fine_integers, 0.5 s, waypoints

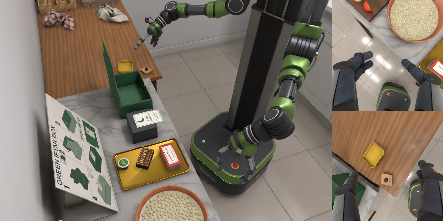R 329 -490 924, 37 -31 -88, -93 -15 -34, 126, tips 0 -75 146, 12 74 147, -12 74 147. L 659 362 982, 42 11 -90, 25 -97 0, 63, tips 0 41 145, 12 -40 147, -12 -40 147. Base. Camera 1190 611 1837, -47 -51 -72, -74 68 0
32872,-49039,92443,-22386,20329,-7796,12610,0,-7484,14560,1152,7361,14675,-1151,7361,14675,65901,36164,98187,-29830,-3824,-6870,6327,0,4059,14519,1151,-3978,14654,-1152,-3978,14654,0,0,0

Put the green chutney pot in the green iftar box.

32702,-48907,92567,-22381,20323,-7832,12610,0,-7483,14560,1151,7360,14675,-1152,7360,14675,65738,36310,98273,-29831,-3829,-6873,6368,0,4088,14521,1152,-4050,14638,-1152,-4050,14638,2375,-1477,-907
